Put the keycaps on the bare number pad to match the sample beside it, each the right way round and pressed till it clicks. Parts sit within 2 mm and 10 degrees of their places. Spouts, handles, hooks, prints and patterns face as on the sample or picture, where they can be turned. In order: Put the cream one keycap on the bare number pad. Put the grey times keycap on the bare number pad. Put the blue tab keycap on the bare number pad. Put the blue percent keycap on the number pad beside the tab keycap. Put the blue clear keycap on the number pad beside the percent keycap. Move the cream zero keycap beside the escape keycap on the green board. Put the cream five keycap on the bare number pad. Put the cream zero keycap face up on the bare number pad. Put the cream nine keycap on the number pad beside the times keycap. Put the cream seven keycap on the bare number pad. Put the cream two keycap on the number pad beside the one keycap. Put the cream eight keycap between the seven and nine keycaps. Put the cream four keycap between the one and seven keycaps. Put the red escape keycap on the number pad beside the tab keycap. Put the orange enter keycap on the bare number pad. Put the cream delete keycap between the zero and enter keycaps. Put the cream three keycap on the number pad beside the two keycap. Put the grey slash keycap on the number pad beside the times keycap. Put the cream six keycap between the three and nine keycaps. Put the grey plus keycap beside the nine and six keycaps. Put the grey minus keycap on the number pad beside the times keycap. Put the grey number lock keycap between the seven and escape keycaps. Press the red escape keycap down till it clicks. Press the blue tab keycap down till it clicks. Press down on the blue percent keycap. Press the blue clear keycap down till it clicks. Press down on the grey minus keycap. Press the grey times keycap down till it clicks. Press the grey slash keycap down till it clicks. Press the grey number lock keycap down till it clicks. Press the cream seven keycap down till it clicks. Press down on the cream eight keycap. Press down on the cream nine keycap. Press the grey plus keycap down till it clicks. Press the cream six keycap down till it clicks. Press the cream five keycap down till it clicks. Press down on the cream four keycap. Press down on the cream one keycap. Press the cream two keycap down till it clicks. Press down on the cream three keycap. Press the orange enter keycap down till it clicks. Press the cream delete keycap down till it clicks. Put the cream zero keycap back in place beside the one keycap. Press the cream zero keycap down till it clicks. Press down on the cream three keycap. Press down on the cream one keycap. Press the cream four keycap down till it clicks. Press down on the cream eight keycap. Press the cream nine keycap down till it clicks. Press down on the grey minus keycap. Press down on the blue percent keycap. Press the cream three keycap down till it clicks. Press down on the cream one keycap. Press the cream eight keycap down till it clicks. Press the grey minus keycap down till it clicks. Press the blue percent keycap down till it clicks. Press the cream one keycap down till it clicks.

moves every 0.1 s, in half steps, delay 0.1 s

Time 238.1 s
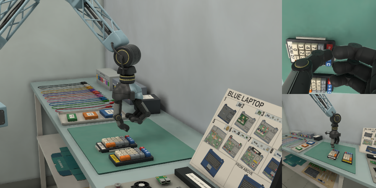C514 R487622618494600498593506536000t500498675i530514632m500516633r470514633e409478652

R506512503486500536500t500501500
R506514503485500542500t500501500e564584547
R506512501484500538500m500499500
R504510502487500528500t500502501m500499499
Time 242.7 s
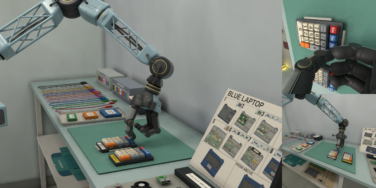C514 R493627606461591485584542533000t500501674i530514632m500514632r470514633e431502655

Rt500497503
R494522499
R496516498t500497504
R498500500e497502508
R492490497t500496504
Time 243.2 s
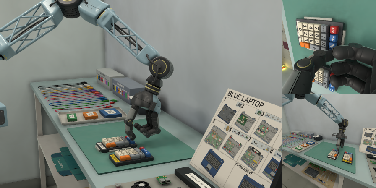C514 R493627606461591485584542533000t500501675i530514632m500514632r470514633e430502655

R471490489t500496504
R462498486t500499501
R475518491t500501499
R492528497t500502498
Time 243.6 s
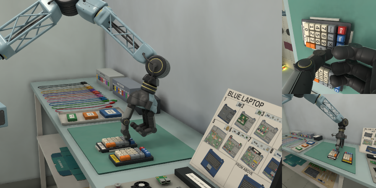C514 R487626604461591485584542533000t500498678i530514632m500514632r470514633e428499655

R500522500
R500518500t500503498
R500518500t500504498
R498518500t500505498
